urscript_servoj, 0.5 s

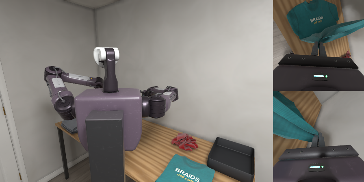R joints 90 34 -99 54 -22 10 -155, 827 -191 339, 75 43 -50, 60 -15 79, 2. L joints 127 36 -119 118 -57 -5 16, 527 91 344, 50 -15 -86, 34 -87 35, 5. Torso joints 824. Base. Camera -613 -102 779, 97 -3 -24, -3 -100 0
servoj([1.5629, 0.5985, -1.7250, 0.9507, -0.3753, 0.1793, -2.7077]) # right
rq_move(251) # right
servoj([2.2139, 0.6327, -2.0760, 2.0621, -0.9880, -0.0893, 0.2844]) # left
rq_move(244) # left
set_torso([0.824])
set_base([0.000, 0.000, 0.0000])

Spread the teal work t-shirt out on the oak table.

servoj([1.5167, 0.7488, -1.7608, 1.0921, -0.3664, 0.1769, -2.7432]) # right
rq_move(253) # right
servoj([2.1107, 0.4734, -2.0758, 2.1093, -0.9792, -0.2051, 0.4643]) # left
rq_move(239) # left
set_base([0.000, 0.000, 0.0001])
